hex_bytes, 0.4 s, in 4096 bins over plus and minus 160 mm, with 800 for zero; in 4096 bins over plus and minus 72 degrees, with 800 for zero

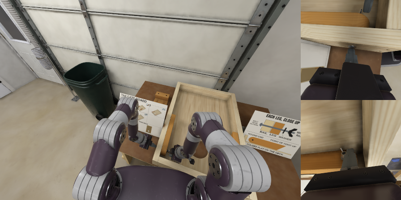R 150 848 261, -25 95 18, -35 9 -93, 0. L 27 866 336, 61 79 0, -33 25 -91, 0. Base. Camera 926, 0 73 69, 100 0 0

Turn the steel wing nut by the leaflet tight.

8435BB8E3800800800FF57FB7FA803800800800FFF800800800
